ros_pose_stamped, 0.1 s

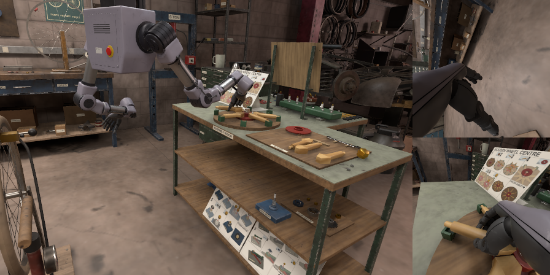R 627 -199 873, -15 41 -90, 92 40 2, 20, tips 14 30 124, 22 64 125, 5 65 124, -12 43 56, -28 40 51. L 188 446 667, -52 1 -85, -22 -97 12, 96, tips 15 12 123, 26 -105 124, 5 -106 125, -16 -106 122, -40 -102 103. Base. Camera -725 -1073 1232, 74 58 -33, 63 -78 4
right_pose: {position: {x: 0.6269, y: -0.1987, z: 0.8729}, orientation: {x: -0.534, y: -0.815, z: -0.133, w: 0.181}}
right_gripper: {position: 0.0196}
right_thumb: {thumb_x: 0.0141, thumb_y: 0.0301, thumb_z: 0.1237}
right_index: {index_x: 0.0220, index_y: 0.0642, index_z: 0.1251}
right_middle: {middle_x: 0.0050, middle_y: 0.0653, middle_z: 0.1240}
right_ring: {ring_x: -0.0118, ring_y: 0.0427, ring_z: 0.0558}
right_little: {little_x: -0.0277, little_y: 0.0399, little_z: 0.0508}
left_pose: {position: {x: 0.1884, y: 0.4455, z: 0.6675}, orientation: {x: 0.954, y: -0.124, z: -0.271, w: 0.030}}
left_gripper: {position: 0.0960}
left_thumb: {thumb_x: 0.0150, thumb_y: 0.0120, thumb_z: 0.1231}
left_index: {index_x: 0.0259, index_y: -0.1054, index_z: 0.1244}
left_middle: {middle_x: 0.0050, middle_y: -0.1062, middle_z: 0.1253}
left_ring: {ring_x: -0.0161, ring_y: -0.1064, ring_z: 0.1217}
left_little: {little_x: -0.0397, little_y: -0.1020, little_z: 0.1032}
base: {forward: 0.0000, left: 0.0000, turn_left: 0.000}

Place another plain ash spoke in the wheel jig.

right_pose: {position: {x: 0.6275, y: -0.1995, z: 0.8669}, orientation: {x: -0.534, y: -0.815, z: -0.132, w: 0.181}}
right_gripper: {position: 0.0051}
right_thumb: {thumb_x: 0.0183, thumb_y: 0.0600, thumb_z: 0.1109}
right_index: {index_x: 0.0200, index_y: 0.0457, index_z: 0.1182}
right_middle: {middle_x: 0.0050, middle_y: 0.0520, middle_z: 0.1182}
right_ring: {ring_x: -0.0116, ring_y: 0.0423, ring_z: 0.0561}
right_little: {little_x: -0.0273, little_y: 0.0392, little_z: 0.0512}
base: {forward: -0.0001, left: 0.0000, turn_left: 0.000}
